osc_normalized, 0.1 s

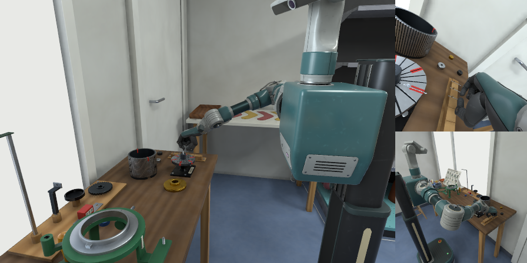R 477 -435 41, 19 -4 -98, 96 -23 19, 0, tips 18 37 106, 19 58 108, 6 44 74, -10 40 66, -21 39 59. Base. Camera 236 613 469, 16 -94 -29, -99 -17 0

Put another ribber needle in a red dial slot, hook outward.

[0.015, 0.017, -0.027, 0.000, 0.000, 0.000, 1.00, 0.000, 0.000, 0.000, 0.000, 0.000, 0.000, 0.000, 0.000, 0.000, 0.000, 0.000, 0.000, 0.000, 0.000, 0.000, 0.000, 0.000, 0.000]
